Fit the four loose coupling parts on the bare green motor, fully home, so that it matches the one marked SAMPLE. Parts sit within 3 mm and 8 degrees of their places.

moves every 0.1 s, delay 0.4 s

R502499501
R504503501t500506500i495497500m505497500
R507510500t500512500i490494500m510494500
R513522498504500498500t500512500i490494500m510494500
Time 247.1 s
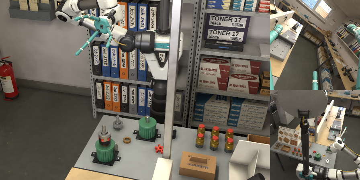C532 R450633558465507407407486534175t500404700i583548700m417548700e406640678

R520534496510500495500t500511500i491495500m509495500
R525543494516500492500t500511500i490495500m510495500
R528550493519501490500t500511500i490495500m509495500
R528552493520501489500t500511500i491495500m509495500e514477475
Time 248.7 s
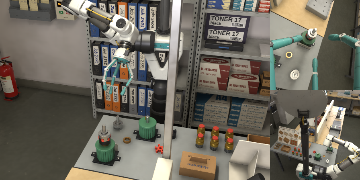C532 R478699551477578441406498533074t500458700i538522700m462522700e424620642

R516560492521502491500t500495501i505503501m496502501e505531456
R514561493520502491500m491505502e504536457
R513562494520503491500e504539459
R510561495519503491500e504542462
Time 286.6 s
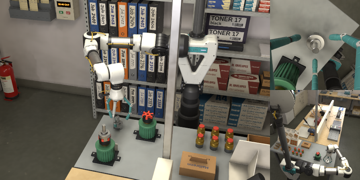C532 R478756579500600500521500598083t500452699i541524699m458524699e442678660

R501506501t500504500i496497500m504497500
R501505501t500505499i494496499m506496499
R501505501t500501500i499499500m502499500
R501506501i500500501
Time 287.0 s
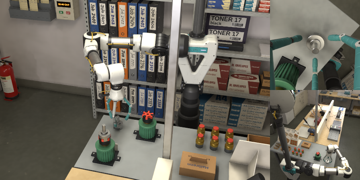C532 R478757579500600500521500598074t500457699i538522699m462522700e442678660

R501506501i501501501
R501506501
R502505501
R502504500
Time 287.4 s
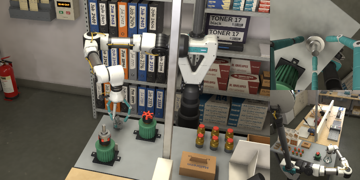C532 R478759579500600500520500598065t500461699i534519699m466519699e442679660

hold
hold
R501498501
hold
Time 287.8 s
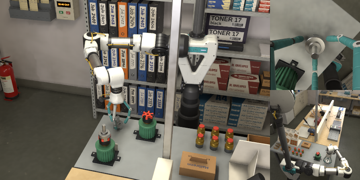C532 R478762579500600500520500598066t500460699i534520700m466519699e442678659

hold
hold
hold
hold
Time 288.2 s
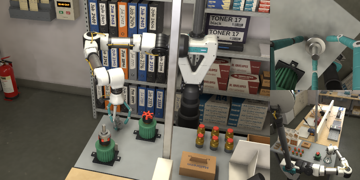C532 R478762579500600500521500598066t500460699i534520700m466519699e442679659

R502498500
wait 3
Rt500501500i498499500m502499500
Rt500504500i495497500m504498500
Rt500504500m504498500
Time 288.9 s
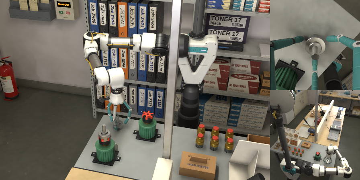C532 R478762579500600500521500598066t500460699i534520700m466519699e442678659

Rt500505500i495497500m504498500
Rt500504500i495497500m504498500
Rt500504500i495497500m504498500
Rt500504500i500500499m504497500
Rt500504500m501500500
Rt500507498i489494497m510495497
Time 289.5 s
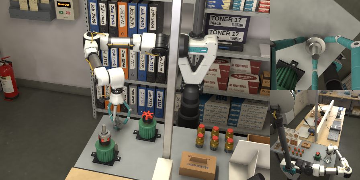C532 R478762579500600500520500598055t500466699i529517700m470517700e442678659

Rt500517495i475486493m523487492
R501499501t500526492i464479487m535479486
Rt500527492i464479486m535479486
Rt500526492
hold
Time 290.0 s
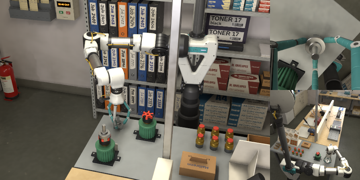C532 R478762579500600500521500598048t500470699i527516699m473516699e442678659

hold
R501492501
R502483500500501500500
R503468500500505500500
R505455499500509500500
R509445498500511500500
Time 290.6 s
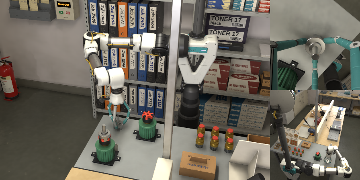C532 R478762579500600500521500598047t500471698i526516699m474515699e442678659

R514440496500512501500e501481490
R522441493500513501500e504469483
R531446490501513500500e506462477
R540453486500513500500
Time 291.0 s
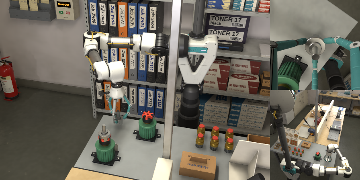C532 R479748578501600500529500596047t500471698i526516699m474515699e442676659

R547462483500513500500
R553474480500514500500
R556484479500513499500i466478486
R555494480500512499500e522466460
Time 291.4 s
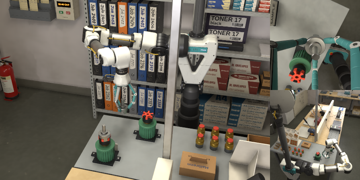C532 R489729575500600500544500590047t500471698i526516699m474515699e444662651

R550502482500511499500e521476462
R536509488500508499500
R521511493
R508508498
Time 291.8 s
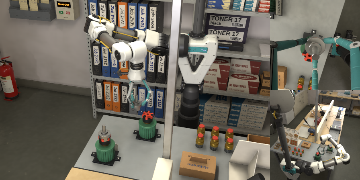C532 R507723567499600500557500582047t500471698i526516699m474515699e452644636

hold
R501500501
hold
hold
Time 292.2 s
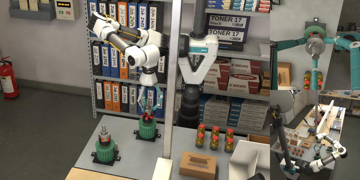C532 R517726564500600501563500578047t500471698i526516699m474515699e457640628

R502499501
R502500500
R502501500
R502503500
R501504501
R501505502
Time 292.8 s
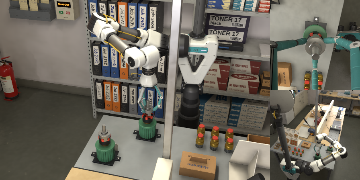C532 R517727564500600500563500578047t500471698i526516699m474515699e457641628

R501505502
R502505501
R502506501
R502506501
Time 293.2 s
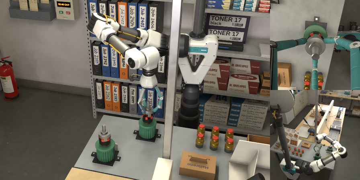C532 R517729563500600500563500578047t500471698i526516699m474515699e457641627

R501505501
R501503501
hold
hold
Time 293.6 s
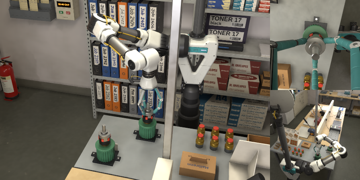C532 R517731563500600500563500578047t500471698i526516699m474515699e457642627

Rt500516496i477485492m523486493
R501499500t500504499i494496499m505497499
Rt500499500i501500500m499500500
Rt500499500i501501500m499501500
R501499501t500498500i501501500m499501500
Rt500498500i501501500m498501500
Rt500493500i506503500m493503500
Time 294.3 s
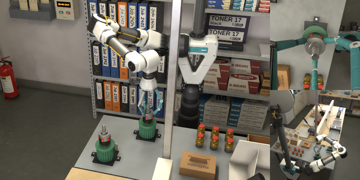C532 R517732563500600500563500578049t500470698i527516699m473516699e457642626

Rt500492501i507504500m493504500
Ri506503500
Rt500497501
R501497501t500497500i502501500m498501500
R501492501t500494500i505502500m495503500
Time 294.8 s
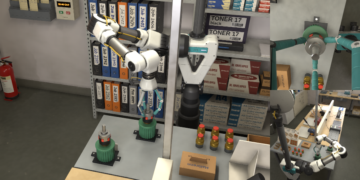C532 R517732563500600500563500578061t500464698i532519699m468518699e457642626

R502484502
R503470504e499496508
R504457508e499493512
R505448515e498491518
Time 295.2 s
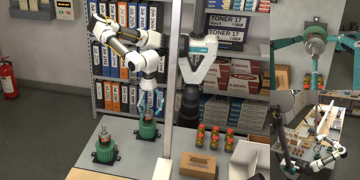C532 R517731563500600500563500578073t500457699i537522699m463522699e457642627

R506447524e499491521
R509452532e497494524
R510461537e496497524
R509473533e495500520
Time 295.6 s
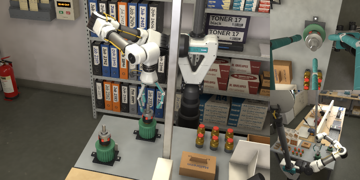C532 R517718566500600500563500578079t500454699i540523699m460523699e457639630

R507484525e495503514
R504493514
R503497506
hold
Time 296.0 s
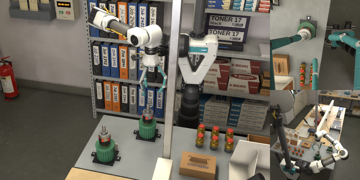C532 R520704577500600499563500578080t500454699i540523699m460523699e456636639

hold
hold
hold
hold
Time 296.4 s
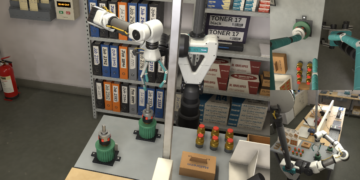C532 R521702580500600500563500578080t500454699i540523699m460523699e456636640

hold
hold
hold
hold
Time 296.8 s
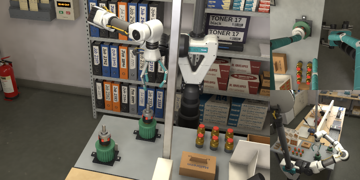C532 R521702580500600500563500578080t500454699i540523699m460523699e456636640

hold
hold
hold
hold
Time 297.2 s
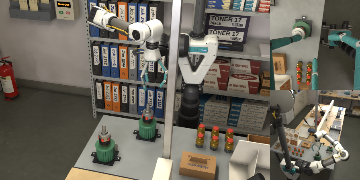C532 R521702580500600500563500578080t500454699i540523699m460523699e456636640

done
